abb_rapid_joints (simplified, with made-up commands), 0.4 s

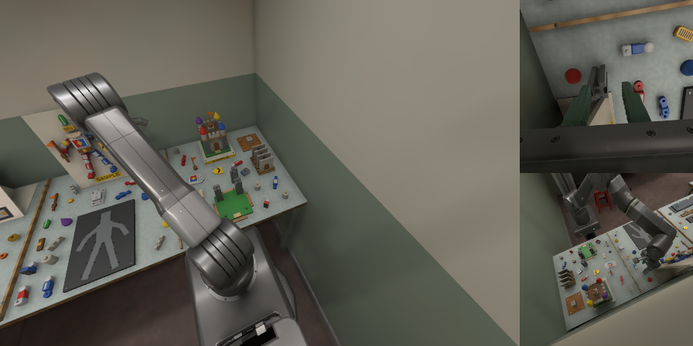R joints -26 63 47 0 70 -61, 704 240 133, 0 0 -100, -100 6 0, 37. Torso joints 487. Base. Camera -97 -28 744, 58 -25 -77, -39 -92 0
MoveAbsJ [-25.9,63.0,46.9,0.0,70.2,-60.7], v10, fine, tool0;
g_MoveTo 37.5;
Set_torso [487.3];
Set_base [0.0,0.0,0.0];

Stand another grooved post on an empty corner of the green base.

MoveAbsJ [-26.5,65.5,41.7,-0.1,72.9,-63.5], v60, fine, tool0;
Set_base [0.1,0.0,0.0];
